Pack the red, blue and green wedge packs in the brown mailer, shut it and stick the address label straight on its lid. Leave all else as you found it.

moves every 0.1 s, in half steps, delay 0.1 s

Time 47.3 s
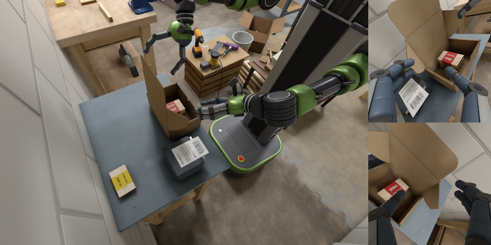C558 R481603380438557446423443529100t500441645i512558647m488558647e581575447 L517619339409539517535549580061t500540646i512462647m488462647e639575352

R508470464536486532500 L510502507465534514500
R506476463536486532500 L507504508463534514500
R505482460536486532500 L507504510463534514500
R505490460534486531500 L506506511463534514500
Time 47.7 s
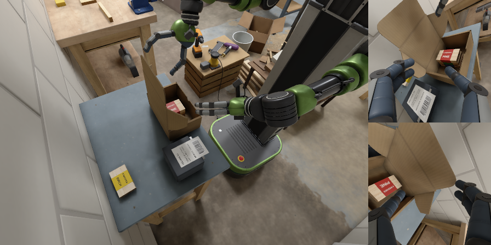C558 R482599375431555452434426511100t500441645i512558647m488558647e581575447 L518619340411536526544566560061t500540646i512462647m488462647e638575352

R505496460534486531500 L504506511463534514500
R503502460534486531500 L501508512463534514500
R498504457534486531500 L497508512464536512500
R488506459528486526500 L495508511464536512500
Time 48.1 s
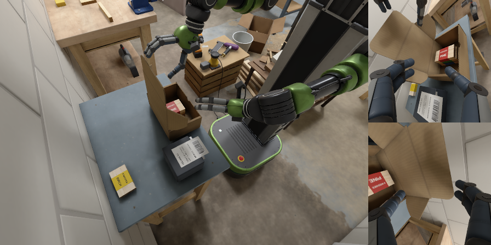C558 R482598368426551456448415491100t500441645i512558647m488558647e580575445 L519620342414536536548580536061t500540646i512462647m488462647e637575351

R482506463521490521500 L493506510465536513500
R483502475514494513500 L491508509465534513500
R491500487 L490506511465534514500
L489506510463536514500
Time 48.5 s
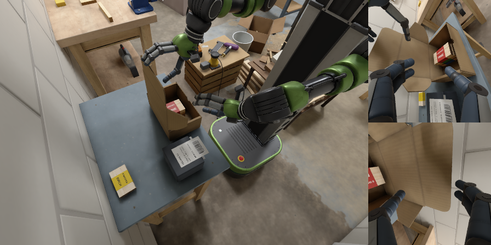C558 R479599363422547458458412478100t500441645i512558647m488558647e577574441 L517622344419538545547588510061t500540646i512462647m488462647e634575350

L489504510463536514500
L487506509463536514500
L484506510464534512500
L482510511465534513500
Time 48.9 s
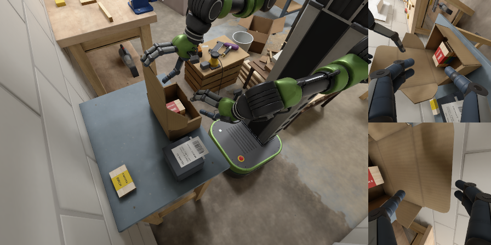C558 R479599362422547458459412477100t500441645i512558647m488558647e576574441 L515623345426543552540590483061t500540646i512462647m488462647e631575349

L481512513465534513500
L482518516470530512500
L483520517475524511500
L490516513484516506500
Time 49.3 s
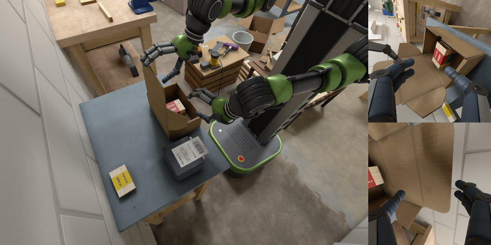C558 R479599362422547458459412477100t500441645i512558647m488558647e576574441 L512626347433548557529587460061t500540646i512462647m488462647e627574348

L497510507
hold
hold
hold
R486506491 L496514505
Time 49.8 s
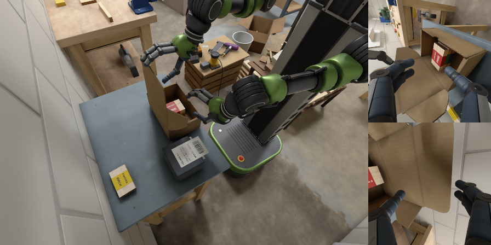C558 R479599362422547458459412477100t500441645i512558647m488558647e576574441 L511628349435550558525585454061t500540646i512462647m488462647e625574348

R472516485499500502500 L490526507
R466528482498500504500 L490534507
R474536486495500506500 L494530504
R485530491491500515500 L499520502
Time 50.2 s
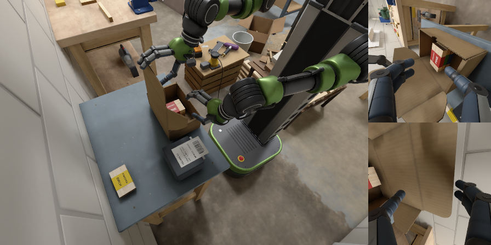C558 R476601360422546458460411478100t500441645i512558647m488558647e574574439 L510631349435550558525585454061t500540646i512462647m488462647e624574348

R495520497486500525500 L502510501
R504512502482500534500
R511508505480500539500 Lt500501500
R514510509478500543500 Lt500502499
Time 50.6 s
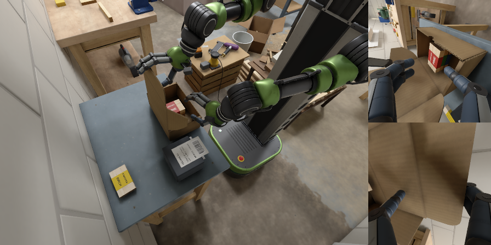C558 R473605359417535455470406484100t500441645i512558647m488558647e576574441 L509633349435550557525585454059t500538646i512462647m488462647e623574347

R519512511478500543500
R525514514480500537500i500499500
R531520514484498530500 Lt500503500
R540530519490498522500i500497501m500497501 Lt500504500
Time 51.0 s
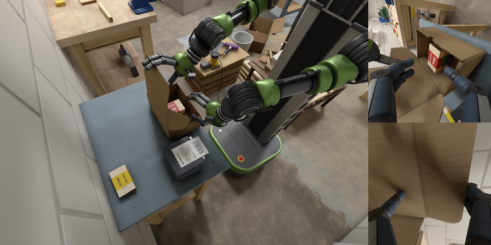C558 R476606360412510453491401495102t500441645i512560646m488560646e583575447 L510633349435550557525585454059t500538645i512462647m488462647e623574347

R546542524
R548554525497500505500i500494501m500494501
R544566525t500505500i500495502m500495502 Lt500504501
R534578518502500496500t500506500i500494502m500494502
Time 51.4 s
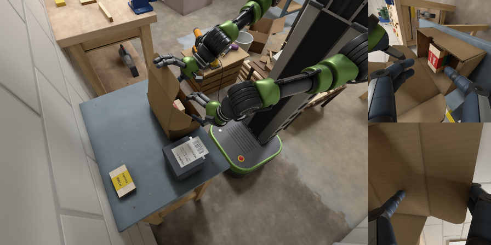C558 R482610364412499452501400501108t500441645i512566644m488566644e588574452 L510633349435550557525585454060t500539645i512462647m488462647e623574347

R519576511505500494500t500506500
R508564506508500488500t500502500i500495501m500495501 Lt500505500
R503544504509502485500t500505501i500492502m500492502
R504506502t500510500i500488502m500488502
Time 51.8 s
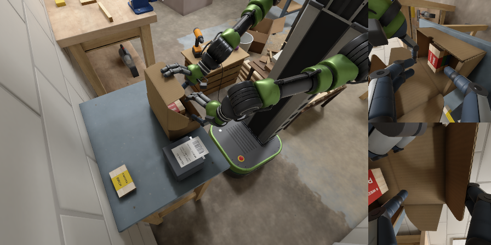C558 R486621366412502452498400499099t500447645i512563646m488563646e589575454 L510633349435550557525585454059t500538645i512462647m488462647e623574347

R506470505503500495500t500510500i500488502m500488502 L503498499
R506442511501500498500t500511500i500487502m500487502 L509482491t500506500
R506428520501500498500t500509500i500489501m500489501 L515464478501498498500
R508434539504496495500t500514498i500483499m500483499 L522448457507492494500
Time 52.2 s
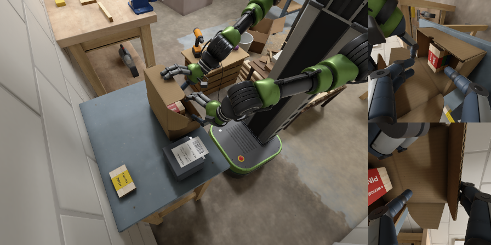C558 R487620366413507452494400497080t500457646i512554647m488554647e590574455 L510633349435550557526585454061t500540645i512462647m488462647e623574347

R511446556509492491500t500514497i500484498m500484498 L523438442513484486500t500499500
R516456565515484487500t500514497i500484498m500484498 L518436433518478480500t500496500
R513460566517474482500t500491502i500498500m500498500 L505434432523474473500
R501464569517466477500 L489434429524472472500
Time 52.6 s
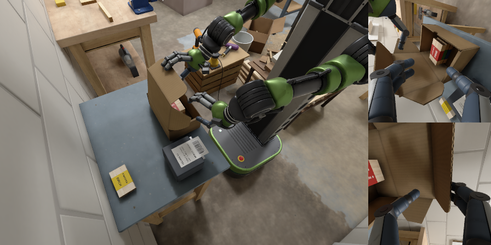C558 R488611374415513449489401492046t500474643i512537646m488536646e596573459 L513624341434551556534586461063t500542645i512462647m488462647e624574347

R483470574514462475500 L474434424525472470500
R456480581508460473500t500495500i500502500 L453444421524474467500
R431492587504458473500i500501500 L437456422524474467500
R408504583500458471500 L428462438522474466500
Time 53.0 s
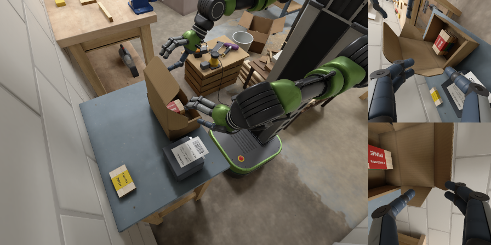C558 R486607385428529436479404480060t500461646i512538647m488538647e599573456 L510614329434554553552583480061t500540645i512462647m488462647e615572341

R393514574500458471500 L425466456521474468500
R388522551503460470500 L434476485516480474500
R392526529505460469500 L447488504511486481500
R406520507508462468500 L469496514505492489500
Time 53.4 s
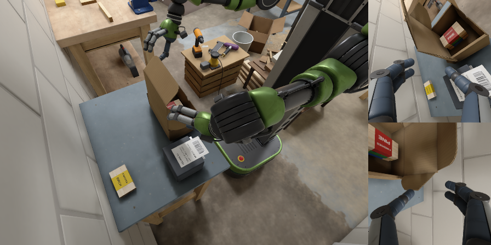C558 R470609396450539423469409474061t500460645i512539647m488538647e578575448 L498609320437559551567574498061t500540645i512462647m488462647e599565332

R424512489512462470500i500499500 L486498511503496495500
R447498477514462471500
R468486470515460472500
R488476464515462472500
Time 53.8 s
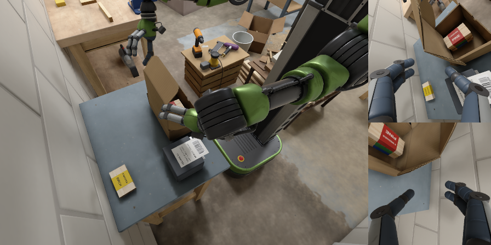C558 R457612396475550417461416461061t500460645i512539647m488538647e550568445 L494609322438561550571570502061t500540645i512462647m488462647e594563331

R503472461517462473500
R515478458513468477500
R523488460510476483500
R521496470
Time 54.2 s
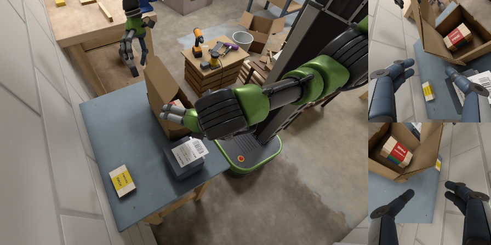C558 R456609390501558419459426446061t500460645i512538647m488538647e534560440 L494609322438561550571570502061t500540645i512462647m488462647e594563331

hold
hold
R505498498500498500500
R503498499
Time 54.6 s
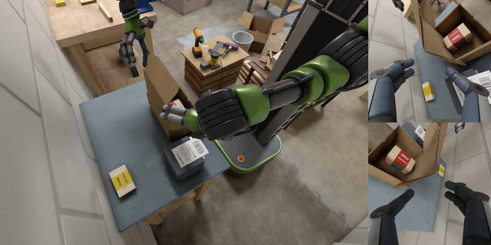C558 R459609386508560421459429442061t500460645i512538647m488538647e532558438 L494609322438560550571571502061t500540645i512462647m488462647e594563331

hold
hold
R511512485502500496500 L494514517504500497500
R521526468502498492500 L488526534505500494500
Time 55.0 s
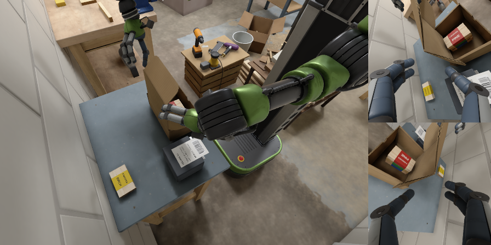C558 R459609386509560421460429442061t500460645i512538647m488538647e532558438 L494609322438560550571571502061t500540645i512462647m488462647e594563331

R539526459500498491500 L488526554508500497500
R549518457498500495500 L495516564
R553508458502500505500 L496506566495500502500
R550502459509498518500 L495500562480502504500
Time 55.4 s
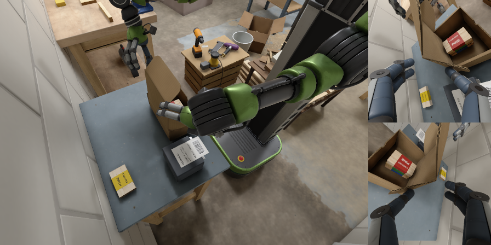C558 R463613380512560421457431441061t500460645i512538647m488538647e533559436 L492613328439560552572569505061t500540645i512462647m488462647e593562333

R545500470510498531500 L500500553468500507500
R541502484508500539500 L509502542462500515500
R542506500499502546500 L524508533464498525500
R545512512489504548500 L536512528468498536500
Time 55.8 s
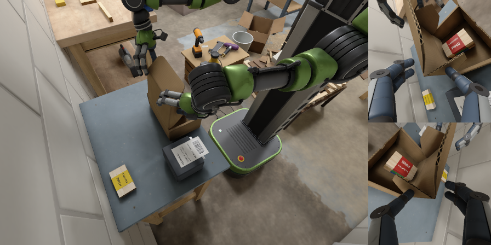C558 R470613376504565424467429438061t500460645i512538647m488538647e544565435 L491613337438565544570571494061t500540645i512462647m488462647e597565339

R548516520481504546500 L545518527472496542500
R551522524476502546500 L550522525474498545500
R550526525476500546500 L552526526476500546500t500499501
R549530527474500545500 L552530522478502547500
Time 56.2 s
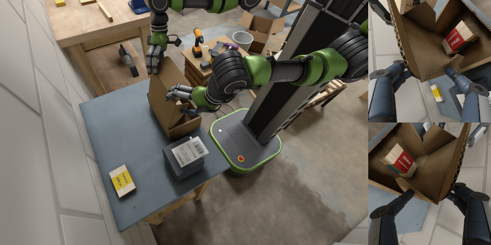C558 R476616378487557419486418444061t500460645i512538647m488538647e563572441 L497616341425558532555582482062t500540645i512461647m488462647e613572346

R544534529474498545500 L549534518476502546500
R538536531476498546500 L548536511476504546500t500499500
R529534531481496542500 L544534505477504540500
R520530529486496535500 L537528502480504533500i500502500
